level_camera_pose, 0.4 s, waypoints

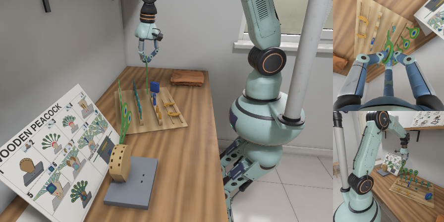R -85 273 862, -9 100 3, -99 -9 -12, 0, tips 0 -11 145, 5 3 145, -5 4 146. Base. Camera 595, 1 52 85, 100 -2 0
R479568465491600503401491488000t500500500i500500500m500500500 B500500500

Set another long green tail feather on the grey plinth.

R485561431495600492400495500033t500525483i470482470m531481471
